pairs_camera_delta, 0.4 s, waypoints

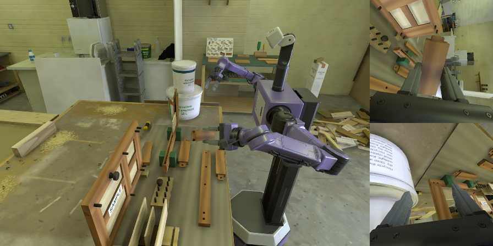R 183 -258 1609, -46 89 5, 54 32 -78, 78. L 86 47 848, -72 -1 69, -1 -100 -3, 39. Base. Camera 866, 0 -86 -51

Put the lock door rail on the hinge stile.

R: position x=-64 y=+119 z=-92 rotation rx=+5.5 ry=-18.3 rz=-10.7 | L: position x=+0 y=+0 z=+0 rotation rx=+0.1 ry=+0.0 rz=+0.1 grip=-10 | base forward=+0 left=+0 turn_left=+0.0
